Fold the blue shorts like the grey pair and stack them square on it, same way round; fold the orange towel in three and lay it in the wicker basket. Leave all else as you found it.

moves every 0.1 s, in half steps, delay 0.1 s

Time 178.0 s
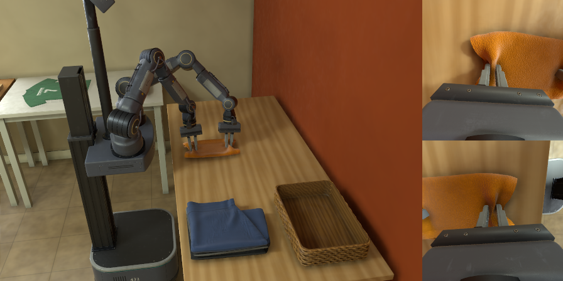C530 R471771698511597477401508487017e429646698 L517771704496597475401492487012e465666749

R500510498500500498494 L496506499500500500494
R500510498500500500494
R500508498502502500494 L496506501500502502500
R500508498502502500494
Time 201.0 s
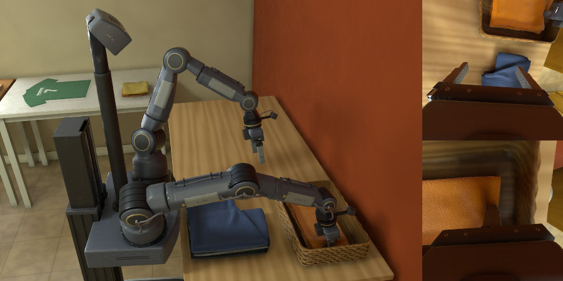C530 R604769521524597503513500401000e519680504 L542713589516597481513479403110e465620616

R498504498
R498506498
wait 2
R497504496
R499504492
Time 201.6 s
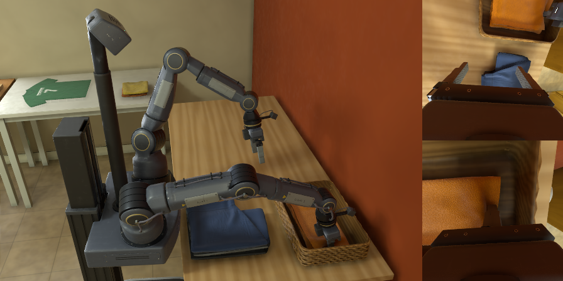C530 R604770521524597504513500401000e519681504 L542713589516597481513479403110e465620616

R498504486
R499504482
R499502482
R499502484
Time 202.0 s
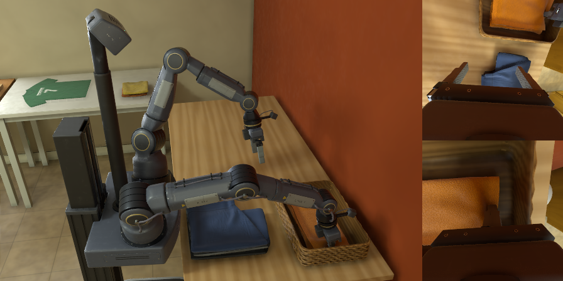C530 R604770519524597504513501401000e519681503 L542713589516597481513479403110e465620616

R498504488
R498504490
hold
hold
